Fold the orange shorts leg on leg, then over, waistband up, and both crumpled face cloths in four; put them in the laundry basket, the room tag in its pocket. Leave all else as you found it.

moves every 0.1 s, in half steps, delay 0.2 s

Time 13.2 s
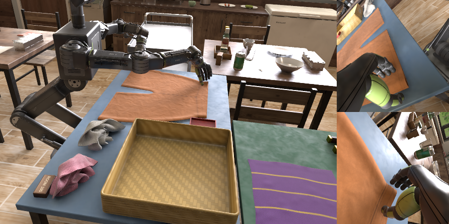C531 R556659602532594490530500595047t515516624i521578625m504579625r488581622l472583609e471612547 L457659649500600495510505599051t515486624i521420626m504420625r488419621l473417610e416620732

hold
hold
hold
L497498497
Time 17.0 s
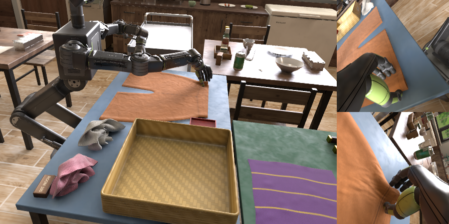C531 R557661601534594493529497596023t516533621i520568624m504574624r488574622l472576609e470615546 L456660647500600497509503600039t515478624i521424625m504424625r488425622l473422610e418621732

R497502491t500501501i500493500m500495501r500492500l500492500 L497504494t503469487i500521495m500512498r500505500l500505500
R497504491t499496503i500495500m500498501r500493500l500493500 L497502494t501484494m500509499r500507500l500507500
R497506489t499495503i500495500m500498501r500494500l500494500 L497500491t500493498r500507500l500507500
R497508489t499494503i500497500 L497502491t500496500i499509498r500507500l500507500
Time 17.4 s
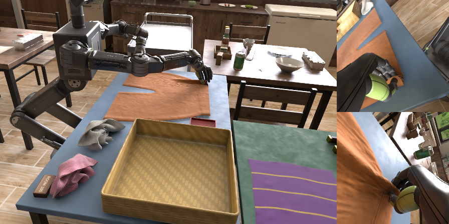C531 R557661601534594494529496596004t517545618i520563624m504564623r488565622l472567609e470615545 L457660646500600498509502600000t518452616i521439622m504436622r488431621l473429610e419622731

R497508489t499497502i500496500r500497500l500497500 L497504491t499498500i499508498m500503500r500505500l500505500
R497508489499500501500t499497501i500497500 Lt499501502i500506499r500504500l500504500
R496508487t501505498i500493498m500497499r500498500l500498500 L499504493t500492497i500511497m500505499
R497510486t502513495i500489497m500494499 L497504491t501490497i500512497r500502500l500502500
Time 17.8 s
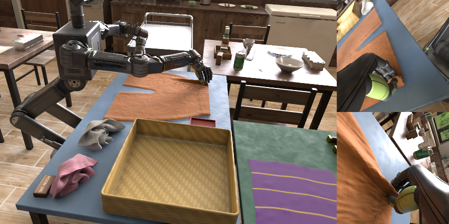C531 R557661600535594494529496596008t516540622i520562625m504563624r488560622l472562609e470616543 L456660645500600498509502600000t517453618i521439624m504439623r488439622l472437610e420622731

Rt503523489i500484494m500492497 L497504491t502482491i499516494m500507498r500502500
R497508489t503526487i500482493m500492497r500499500l500499500 L496504493t502480489i499518493m500508497l500502500
R496508487t504526486i499481493m500492497r500498500l500498500 L497504494t502479488i499519492m501509497r500502500l500502500
R496510487t504526486m501491497 L499504493t503478488r500502500
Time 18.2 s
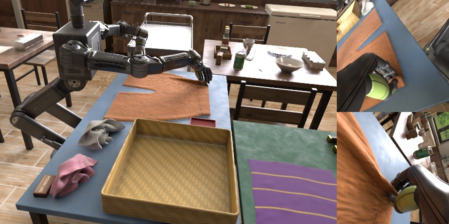C531 R557661599535594494529495596002t516543621i521560624m504560624r488558622l472560609e470616542 L456660644500600498509502600000t517453619i521440624m504440624r488442622l472439610e421623730

R497510489t504527485i499479492r500498500l501498500 L497504491i499520492l500502500
R499508487m501490497r500498500l501498500 L497504491m500509497r500502500
Ri502478491m500490496r500498500 Lt502477488i499521492
Rt504528484m500489495r500498500l500498500 Lt502477487m500510496l500501500
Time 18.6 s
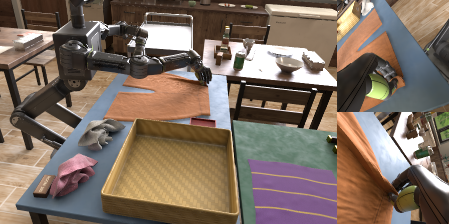C531 R556661598535594494528495596002t515543621i518560625m505560624r488556622l472558609e470616540 L456660643500600498509502600000t518453619i521439625m505441624r488443622l472442610e422623730

Ri499478491m500489495 L497504497i498522491r500502500
Rt502529484i492481492r500498500 Lt502476487l500502500
Rm501488495l500499500 L499504499
Ri494481492 Li504523491m501509496
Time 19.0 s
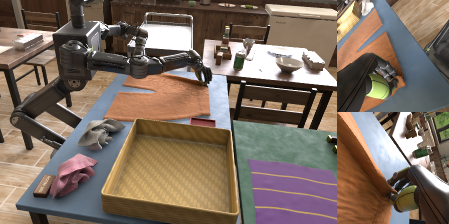C531 R556661597535594494529495596000t516543621i528556624m504560625r488554622l473556609e470616540 L456660643500600498509502600000t516453619i517439625m504442624r488445622l472443610e422623730

Ri499478491l500499500
R500508494 Lt504476486i504524491r500501500
Rt507529484m501487494l500499500
Ri500477490m500486494r500499500 Lm501510496l500501500
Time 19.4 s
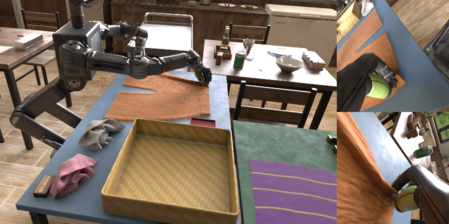C531 R556661597535594494529496596000t513544621i519559625m504560626r488553622l472555609e470616540 L456660643500600498509502600000t516452620i515439625m504443624r488446622l472445610e422623730

Li504524490r500501500
Rt506530483 Li504525490r500502500
R499508496l500499500 L497500497t502475485
R500504494 L496494493l500501500
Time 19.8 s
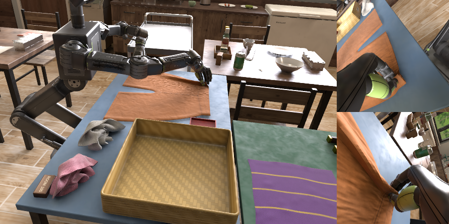C531 R556661597534594494529496596000t513544621i519558625m503560626r488552622l472554609e470616540 L456660642500600498509502600000t520452620i522439626m504444625r488446622l472445610e422623730

R499496493500502500500 L497482486503500500500
R497484491503504500500 L495464477i501526489m500509496
R497474489503504500500 L493450470501500499500
R496466490504504499500t506523489i500480492m501489495 L492444463501500499500
